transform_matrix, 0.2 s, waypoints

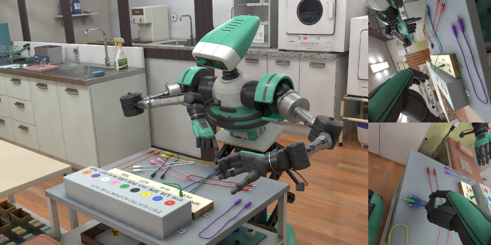R 326 28 75, -5 -13 -99, 42 90 -14, 0, tips 33 80 93, 29 111 121, 6 39 66, -10 38 59, -23 38 57. L 639 355 146, 74 -51 -43, 57 82 0, 96, tips 15 12 123, 21 -106 124, 4 -106 125, -13 -107 122, -28 -104 102. Base. Camera 1573 1043 676, -71 -64 -28, -66 75 -5
right matrix: -0.906 0.421 -0.051 0.326 0.424 0.897 -0.128 0.028 -0.008 -0.138 -0.990 0.075; gripper: 0.000; thumb: 0.033 0.080 0.093; index: 0.029 0.111 0.121; middle: 0.006 0.039 0.066; ring: -0.010 0.038 0.059; little: -0.023 0.038 0.057
left matrix: -0.352 0.569 0.744 0.639 0.243 0.823 -0.514 0.355 -0.904 0.000 -0.428 0.146; gripper: 0.096; thumb: 0.015 0.012 0.123; index: 0.021 -0.106 0.124; middle: 0.004 -0.106 0.125; ring: -0.013 -0.107 0.122; little: -0.028 -0.104 0.102
base: 0.000 0.000 0.000

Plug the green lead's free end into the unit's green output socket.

right matrix: -0.906 0.420 -0.051 0.326 0.423 0.897 -0.128 0.028 -0.008 -0.138 -0.990 0.065; thumb: 0.033 0.078 0.094; index: 0.029 0.110 0.121; middle: 0.006 0.039 0.064; little: -0.022 0.038 0.055
